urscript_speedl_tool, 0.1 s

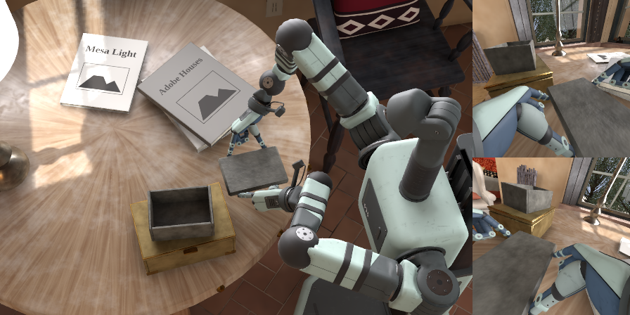R 25 1768 1082, 14 81 -56, -98 3 -21, 59, tips 5 -10 103, 13 91 103, 5 33 54, -8 32 50. L 55 1771 960, -20 73 65, 95 -2 31, 60, tips 6 10 103, 13 -90 103, 4 -34 54, -8 -32 49. Camera 2635, 0 86 51, 100 0 0

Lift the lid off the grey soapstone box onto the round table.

speedl(in_tool([-0.077, 0.020, 0.112, 0.00, 0.00, 0.00]), a=5) # right
rq_move(68) # right
set_thumb([0.000, 0.000, 0.000]) # right
set_index([0.000, 0.000, 0.000]) # right
set_middle([0.000, 0.000, 0.000]) # right
set_ring([0.000, 0.000, 0.000]) # right
speedl(in_tool([-0.103, -0.016, 0.099, -0.03, 0.00, 0.04]), a=5) # left
rq_move(67) # left
set_thumb([0.000, 0.000, 0.000]) # left
set_index([0.000, 0.000, 0.000]) # left
set_middle([0.000, 0.000, 0.000]) # left
set_ring([0.000, 0.000, 0.000]) # left
